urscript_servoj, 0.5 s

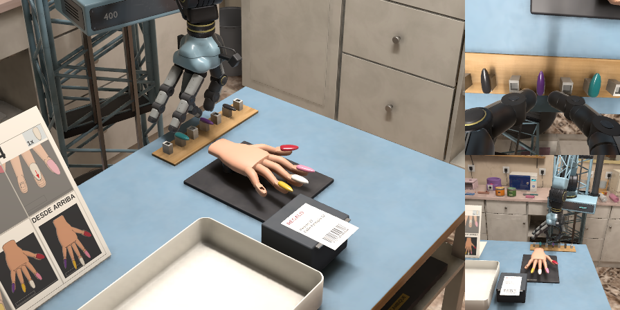R joints -14 25 -12 140 14 16 62, 471 14 891, 0 -2 -100, 30 -95 2, 13, tips 0 -19 175, 30 125 157, 0 17 178, -30 125 157. Torso joints 525. Camera 1779 -735 1751, -71 45 -55, 54 84 -2
servoj([-0.2413, 0.4377, -0.2112, 2.4455, 0.2418, 0.2721, 1.0849])
rq_move(233)
set_thumb([0.000, -0.019, 0.175])
set_index([0.030, 0.125, 0.157])
set_middle([0.000, 0.017, 0.178])
set_ring([-0.030, 0.125, 0.157])
set_torso([0.525])

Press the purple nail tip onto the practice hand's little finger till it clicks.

servoj([-0.2010, 0.4931, -0.1637, 2.4439, 0.2715, 0.2129, 1.0595])
set_thumb([0.000, -0.020, 0.175])
